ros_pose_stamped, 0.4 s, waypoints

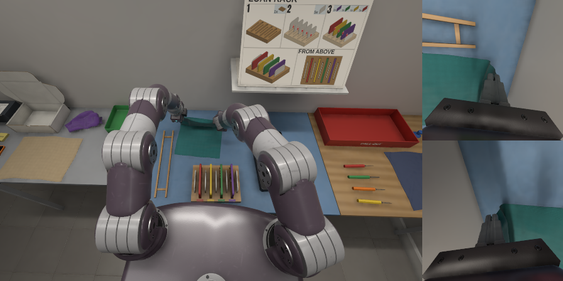R 638 -3 895, 62 1 -78, -78 1 -62, 2. L 640 218 898, 38 0 -93, 93 0 38, 2. Base. Head 5 57. Camera 13 7 1675, 54 4 -84, 8 -100 0
right_pose: {position: {x: 0.6384, y: -0.0026, z: 0.8947}, orientation: {x: -0.666, y: 0.669, z: -0.230, w: 0.235}}
right_gripper: {position: 0.0019}
left_pose: {position: {x: 0.6404, y: 0.2181, z: 0.8985}, orientation: {x: 0.694, y: 0.694, z: 0.137, w: 0.135}}
left_gripper: {position: 0.0024}
base: {forward: 0.0000, left: 0.0000, turn_left: 0.000}
head: {pan: 0.080, tilt: 0.998}

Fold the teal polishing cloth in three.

right_pose: {position: {x: 0.6404, y: -0.0028, z: 0.8932}, orientation: {x: -0.666, y: 0.669, z: -0.231, w: 0.236}}
right_gripper: {position: 0.0000}
left_pose: {position: {x: 0.6420, y: 0.2183, z: 0.8968}, orientation: {x: 0.694, y: 0.694, z: 0.137, w: 0.135}}
left_gripper: {position: 0.0007}
base: {forward: -0.0004, left: 0.0000, turn_left: 0.000}
head: {pan: 0.081, tilt: 0.998}
